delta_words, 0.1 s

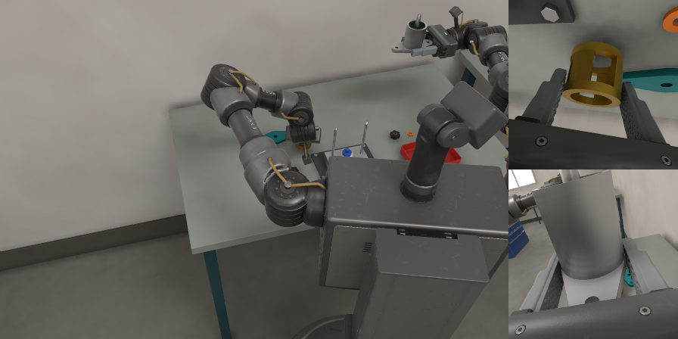R 438 817 1214, -97 0 -23, -23 0 97, 58. L 127 1122 1148, 9 77 64, -99 0 14, 55. Base. Camera 1172, -3 74 67, 100 4 0

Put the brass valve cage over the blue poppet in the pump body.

R up 3 near 2 tipaway 0 close 9 L up 54 near 1 tipaway 0 close 8
